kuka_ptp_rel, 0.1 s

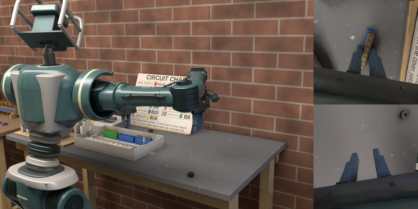R joints 112 84 -108 109 -86 93 -65, 382 -427 144, 0 0 -100, -100 0 0, 30. L joints 78 16 -86 51 -99 84 -76, 599 136 11, -1 0 -100, 93 -36 -1, 13. Torso joints 413. Base. Camera -846 -1101 569, 79 57 -23, 57 -82 -3

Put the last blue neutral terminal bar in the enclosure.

L: PTP_REL {A1 0.44, A2 0.20, A3 0.11, A4 0.47, A5 0.16, A6 0.49, A7 0.22}
L: GRIP(6.6)
